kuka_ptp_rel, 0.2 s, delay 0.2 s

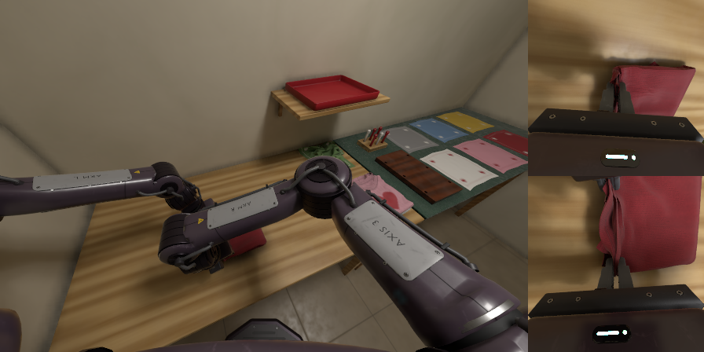R joints 85 -19 -108 86 -81 -22 -9, 359 145 45, 34 -3 -94, 42 -89 18, 7. L joints 97 51 -120 106 -53 0 -12, 468 196 42, 9 -20 -97, 41 -88 22, 6. Torso joints 728. Base. Head 0 45. Camera 137 4 641, 70 0 -71, 0 -100 0

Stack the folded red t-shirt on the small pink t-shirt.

R: PTP_REL {A1 3.58, A2 1.39, A3 -0.43, A4 2.88, A5 2.15, A6 2.65, A7 1.11}
R: GRIP(5.1)
L: PTP_REL {A1 1.30, A2 -1.54, A3 0.79, A4 -0.11, A5 -2.24, A6 0.97, A7 1.72}
L: GRIP(5.4)
